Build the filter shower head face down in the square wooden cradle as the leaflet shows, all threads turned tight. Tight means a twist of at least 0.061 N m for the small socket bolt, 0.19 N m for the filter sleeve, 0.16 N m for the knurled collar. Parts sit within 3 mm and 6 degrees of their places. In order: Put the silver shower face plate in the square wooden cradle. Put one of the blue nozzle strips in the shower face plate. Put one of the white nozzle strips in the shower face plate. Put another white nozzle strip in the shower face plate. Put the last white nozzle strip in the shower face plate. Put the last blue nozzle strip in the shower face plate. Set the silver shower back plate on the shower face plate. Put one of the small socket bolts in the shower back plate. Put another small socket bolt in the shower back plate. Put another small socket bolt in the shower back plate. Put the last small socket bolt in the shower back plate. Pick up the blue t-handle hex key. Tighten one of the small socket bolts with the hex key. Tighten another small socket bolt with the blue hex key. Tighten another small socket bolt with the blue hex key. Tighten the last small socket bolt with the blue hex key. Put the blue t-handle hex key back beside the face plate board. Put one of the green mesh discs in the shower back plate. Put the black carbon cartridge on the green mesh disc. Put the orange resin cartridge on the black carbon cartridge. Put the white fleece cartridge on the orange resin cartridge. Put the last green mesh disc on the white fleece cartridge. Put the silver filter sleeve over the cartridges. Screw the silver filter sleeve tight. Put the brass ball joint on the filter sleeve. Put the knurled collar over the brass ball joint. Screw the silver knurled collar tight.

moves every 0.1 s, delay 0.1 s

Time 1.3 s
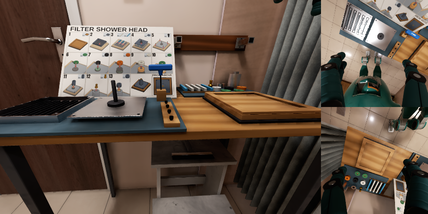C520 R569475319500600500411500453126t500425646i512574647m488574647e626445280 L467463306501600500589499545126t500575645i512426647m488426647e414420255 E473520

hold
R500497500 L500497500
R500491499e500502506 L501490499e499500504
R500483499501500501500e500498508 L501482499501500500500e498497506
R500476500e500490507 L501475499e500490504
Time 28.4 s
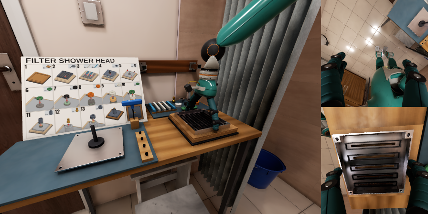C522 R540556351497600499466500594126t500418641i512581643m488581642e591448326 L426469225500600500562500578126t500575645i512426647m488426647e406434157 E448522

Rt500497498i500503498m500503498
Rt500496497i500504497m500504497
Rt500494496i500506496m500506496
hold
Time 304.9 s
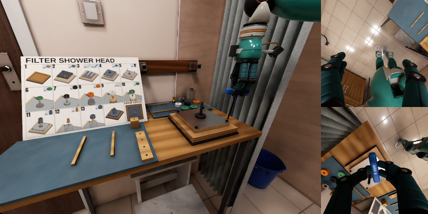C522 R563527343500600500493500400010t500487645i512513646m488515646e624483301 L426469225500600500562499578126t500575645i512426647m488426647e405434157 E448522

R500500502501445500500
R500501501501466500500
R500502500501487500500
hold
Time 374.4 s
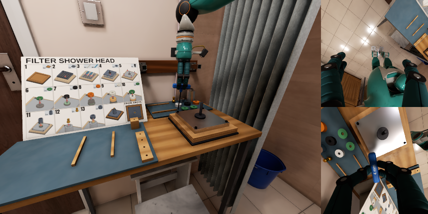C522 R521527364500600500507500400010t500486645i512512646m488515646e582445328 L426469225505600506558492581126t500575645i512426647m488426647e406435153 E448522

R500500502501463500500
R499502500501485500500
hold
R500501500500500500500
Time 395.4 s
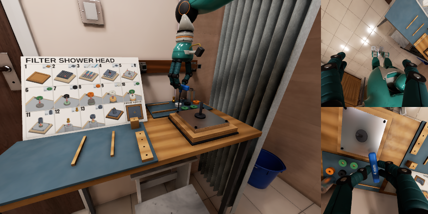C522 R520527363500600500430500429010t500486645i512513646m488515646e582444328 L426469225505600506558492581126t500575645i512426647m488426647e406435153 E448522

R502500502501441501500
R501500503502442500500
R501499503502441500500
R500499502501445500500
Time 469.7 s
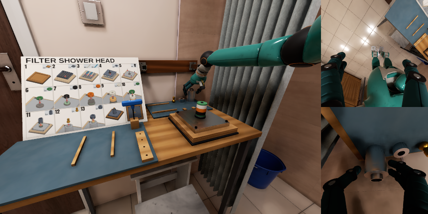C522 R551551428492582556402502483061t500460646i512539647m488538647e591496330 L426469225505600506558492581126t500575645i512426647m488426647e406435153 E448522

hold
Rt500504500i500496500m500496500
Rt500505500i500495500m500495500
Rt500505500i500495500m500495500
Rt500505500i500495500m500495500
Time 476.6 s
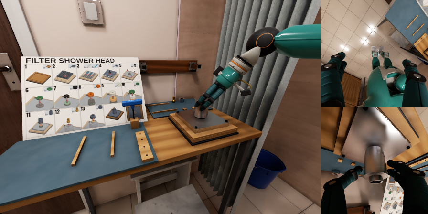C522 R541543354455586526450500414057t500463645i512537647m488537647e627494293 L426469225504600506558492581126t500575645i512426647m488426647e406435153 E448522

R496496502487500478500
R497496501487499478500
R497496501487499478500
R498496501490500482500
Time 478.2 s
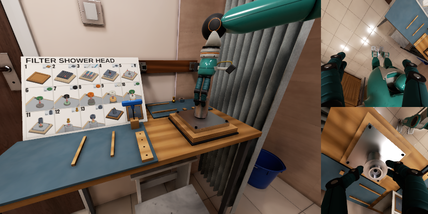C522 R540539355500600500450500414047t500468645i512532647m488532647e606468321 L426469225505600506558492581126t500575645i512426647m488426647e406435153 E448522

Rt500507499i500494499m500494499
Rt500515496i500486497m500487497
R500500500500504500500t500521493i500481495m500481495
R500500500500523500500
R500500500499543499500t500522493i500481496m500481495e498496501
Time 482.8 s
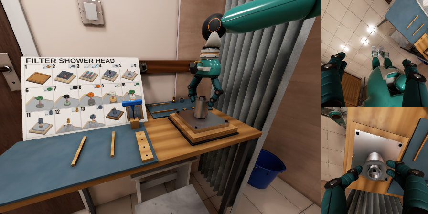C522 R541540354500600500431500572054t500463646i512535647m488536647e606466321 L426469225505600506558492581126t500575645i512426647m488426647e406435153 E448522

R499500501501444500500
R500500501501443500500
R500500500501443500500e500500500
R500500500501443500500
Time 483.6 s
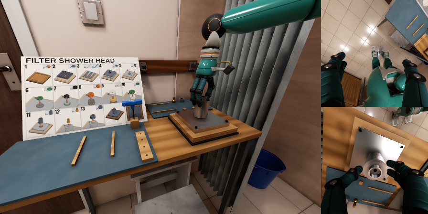C522 R541540355500600500435500424055t500463646i512535647m488536647e606468321 L426469225504600506558492581126t500575645i512426647m488426647e406435153 E448522

R500500500501444500500
R499500500501443500500e500499500
R499500500501447500500
R499500500501467500500
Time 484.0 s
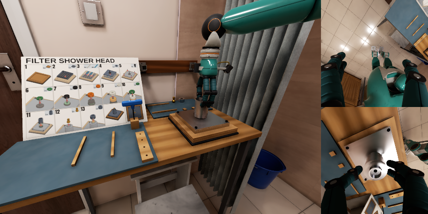C522 R540540355500600500513500401055t500463646i512535647m488536647e606468321 L426469225505600506558492581126t500575645i512426647m488426647e406435153 E448522

R500499500500488501500
R500500500
R500500500500500500500
hold
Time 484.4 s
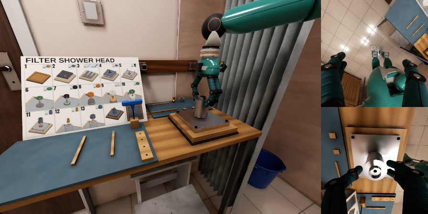C522 R540539355500600499542499409055t500463646i512535647m488536647e606468322 L426469225504600506558492581126t500575645i512426647m488426647e406435153 E448522

R500501500501500500500
Rt500505500i500496500m500496500
Ri500495500m500495500
Rt500506500i500495500m500495500
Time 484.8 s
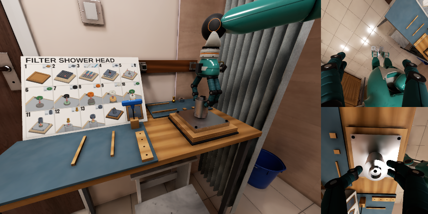C522 R540540355500600500542500409053t500464646i512535647m488535647e606468321 L426469225505600506558492581126t500575645i512426647m488426647e406435153 E448522

Rt500506500i500499500m500495500
R500500500t500501500i500499500m500499500
Rt500509498i500492499m500493499
Rt500517495i500486497m500487497
Rt500523492i500482495m500482495
R500500500500504500500
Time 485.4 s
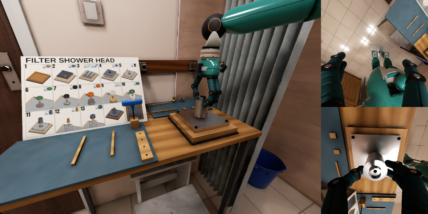C522 R540540355500600500542500409043t500470646i512531647m488531647e606468321 L426469225505600506558492581126t500575645i512426647m488426647e406435153 E448522

R500499500500523500500t500523492i500482495m500482495
R500499500499544500500e500497500
R500499500499555500500
R500499500499557500500
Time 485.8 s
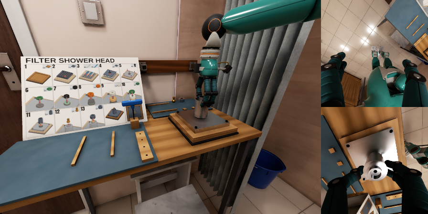C522 R540540355500600500499500400043t500470645i512530647m488531646e606469321 L426469225504600506558492581126t500575645i512426647m488426647e406435153 E448522

R500500499499556500500
R500499500499556500500e499497500
R500499500499557500500
R500499500499557500500
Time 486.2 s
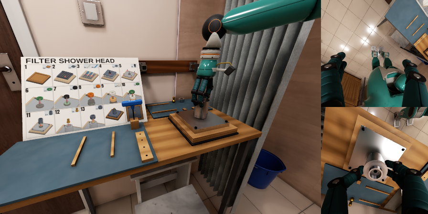C522 R541540354500600501425501433043t500471645i512531647m488531646e606468321 L426469225505600506558492581126t500575645i512426647m488426647e406435153 E448522

R500499500499557501500
R500500500499557501500e499497500
R500500500499557500500
R499499500499557500500
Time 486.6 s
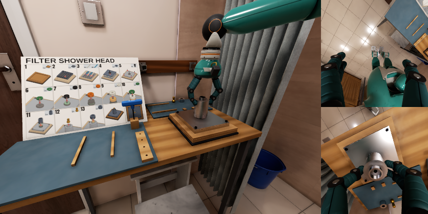C522 R541540354501600501401500511042t500471645i512530647m488531646e606467321 L426469225504600506558492581126t500575645i512426647m488426647e406435153 E448522

R499499500499557501500
R499499500499557501500
R500499501499557501500e499498500
R500499501499557501500
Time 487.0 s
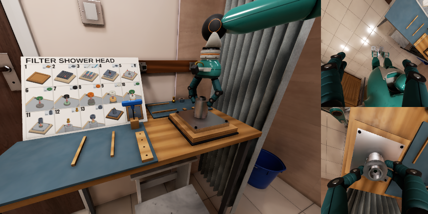C522 R540540354501600500442500582043t500470645i512530647m488530646e606467321 L426469225504600506558492581126t500575645i512426647m488426647e406435153 E448522

R500500501499557500500
R499499501499557500500
R499499501499557500500
R500500500499557500500e501497499
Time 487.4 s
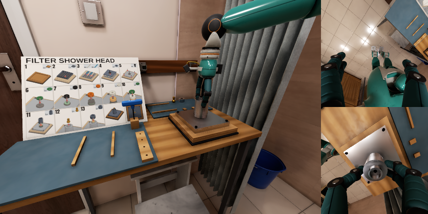C522 R540540354500600500523500597043t500470645i512530647m488530646e606466321 L426469225504600506558492581126t500575645i512426647m488426647e406435153 E448522

R500500500499557500500
R500500501499556500500
R499499501499556500500
R500499501499553500500
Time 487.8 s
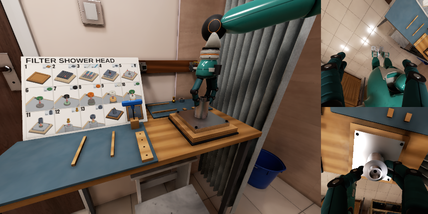C522 R540540354500600500587500549043t500470645i512530646m488530646e606465321 L426469225505600506558492581126t500575645i512426647m488426647e406435153 E448522

R500499501500534500500
R500499500500513500500t500517495i500486497m500487497
Rt500506499i500495499m500495499
Rt500499500i500501500m500501500
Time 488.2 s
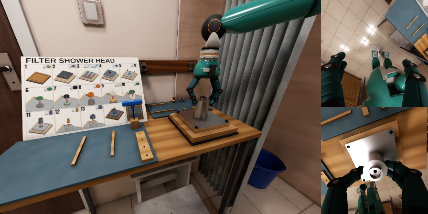C522 R540540354501600500600499510043t500470645i512530647m488531646e605465322 L426469225505600506558492581126t500575645i512426647m488426647e406435153 E448522

Rt500498500i500502500m500502500
Rt500497500i500503500m500503500
Rt500497500i500504500m500504500
hold
Rt500497500i500502500m500501500
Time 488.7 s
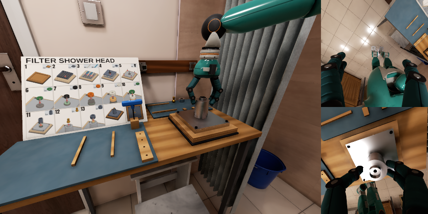C522 R540540354500600500600500510051t500466646i512534647m488534646e606465322 L426469225505600506558492581126t500575645i512426647m488426647e406435153 E448522

R500500500500496500500
R500500500500477500500e499496500
R500500499501456500500
R500500499501446500500
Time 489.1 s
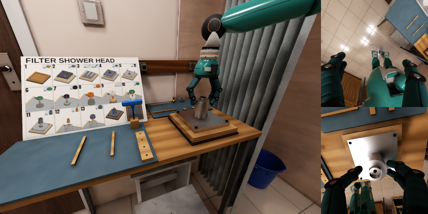C522 R540540354500600500595500533054t500464646i512535647m488535646e605465322 L426469225505600506558492581126t500575645i512426647m488426647e406435153 E448522

R500500500501444500500
R501501500501444500500e502501499
R501500500501444500500
R500500500501443500500
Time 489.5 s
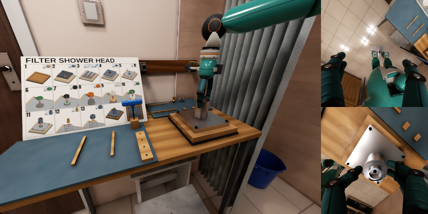C522 R540540354500600501540499592054t500463646i512535647m488535646e606466321 L426469225504600506558492581126t500575645i512426647m488426647e406435153 E448522

R500500500501444500500
R501500500501444500500e501500499
R501500500501444500500
R501500500501443500500
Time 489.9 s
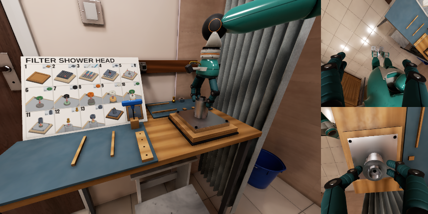C522 R541540354500600501459500591054t500463646i512535647m488535646e606466321 L426469225505600506558492581126t500575645i512426647m488426647e406435153 E448522

R500499501501443500500
R500500501501444500500e500499500
R500500501501444500500
R500500500501444500500
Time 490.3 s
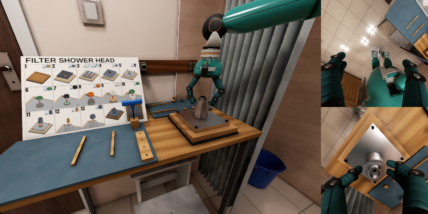C522 R541540354500600500405500531054t500463646i512535647m488535646e606467321 L426469225504600506558492581126t500575645i512426647m488426647e406435153 E448522

R500500500501444500500
R500500500501444500500e500499500
R500500501501444500500
R499500501501444500500
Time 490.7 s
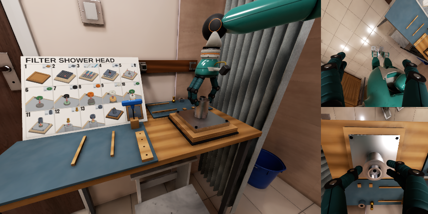C522 R541540354500600500413500451054t500463646i512535647m488535646e606468321 L426469225504600506558492581126t500575645i512426647m488426647e406435153 E448522

R499500500501443500500
R500500500502443500500e500500500
R500500500502444500500
R500500500501444500500
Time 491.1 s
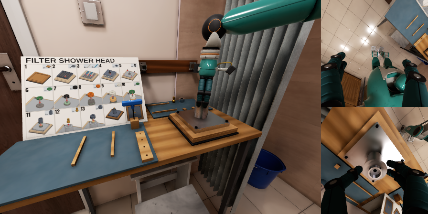C522 R540540355500600501479501402054t500463646i512535647m488535646e606468321 L426469225504600506558492581126t500575645i512426647m488426647e406435153 E448522

R499501500501448500500
R499500500501467500500e499497500
R500500500500487500500
hold
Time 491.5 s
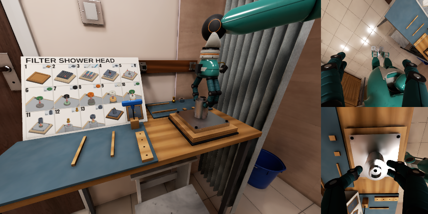C522 R540540355500600500538500408054t500463646i512535647m488535646e606468321 L426469225505600506558492581126t500575645i512426647m488426647e406434153 E448522

hold
Rt500504500i500496500m500496500
Rt500505500i500495500m500495500
Rt500505500i500495500m500495500
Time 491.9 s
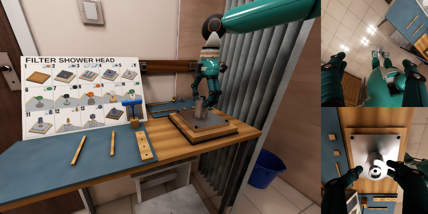C522 R540540355500600500539500408051t500465646i512534647m488533646e606467321 L426469225504600506558492581126t500575645i512426647m488426647e406435153 E448522

Rt500505500i500499500m500499500
Rt500501500
Rt500509498i500493499m500493499
Rt500517495i500486497m500486497
Rt500522493i500481496m500482496
R500500500500504500500
R500499500500523500500t500522493m500482496
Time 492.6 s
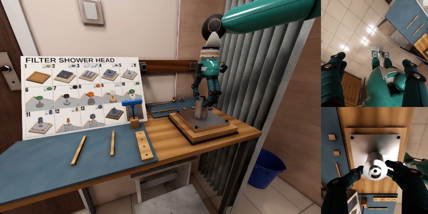C522 R540540355500600500539500408044t500470645i512531647m488531646e606467321 L426469225505600506558492581126t500575645i512426647m488426647e406435153 E448522

R500499500499544500500
R500500500499554500500
R500500500499556499500
R501499500499557499500e500497500
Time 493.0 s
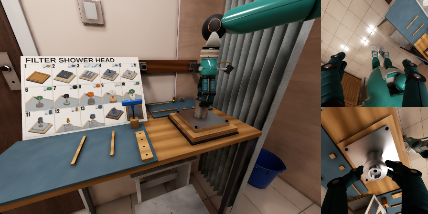C522 R540540355500600500486500401043t500470645i512531647m488530646e606468321 L426469225504600506558492581126t500575645i512426647m488426647e406435153 E448522

R501499500499557500500
R500500500499557500500
R500500500499556500500
R500499500499556500500e501497499
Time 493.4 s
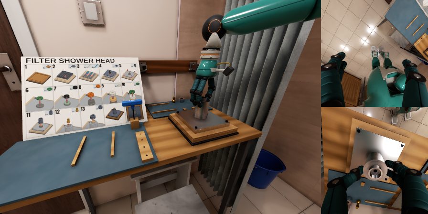C522 R541541355501600500417501444043t500470645i512531647m488530647e606468321 L426469225505600506558492581126t500575645i512426647m488426647e406435153 E448522

R500499500499557500500
R500499500499557500500
R500499500499556501500
R499500500499556501500e501498499
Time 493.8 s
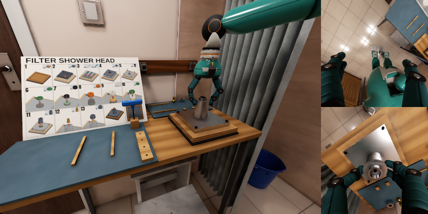C522 R541540354501600500403501524043t500470645i512531647m488530647e606467321 L426469225505600506558492581126t500575645i512426647m488426647e406435153 E448522

R499499500499557500500
R499499500499557500500
R499500500499556500500
R499500500499556500500
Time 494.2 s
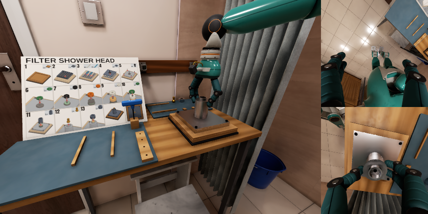C522 R541540354500600500453500588043t500470645i512531647m488530647e606466321 L426469225505600506558492581126t500575645i512426647m488426647e406435153 E448522

R499499500499557500500e500498500
R499500500499557500500
R499500500499556500500
R500500500499556500500e499497500
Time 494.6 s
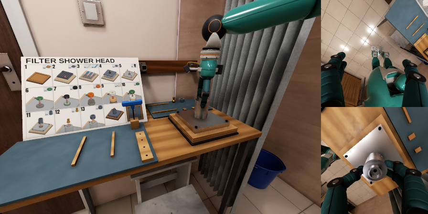C522 R541541354500600500534500594043t500470645i512531647m488530647e606466321 L426469225504600506558492581126t500575645i512426647m488426647e406435153 E448522

R500499501499557500500
R499499501499557500500
R499499501499552501500
R500500501500533501500
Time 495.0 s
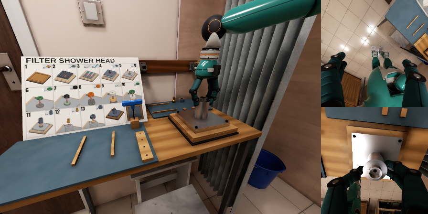C522 R540541354501600500592499538043t500470645i512531647m488530647e606465322 L426469225505600506558492581126t500575645i512426647m488426647e406435153 E448522

Rt500517496i500486497m500487497
R500499500500502500500t500506499i500495499m500495499
Rt500499500i500501500m500501500
Rt500498500i500502500m500502500
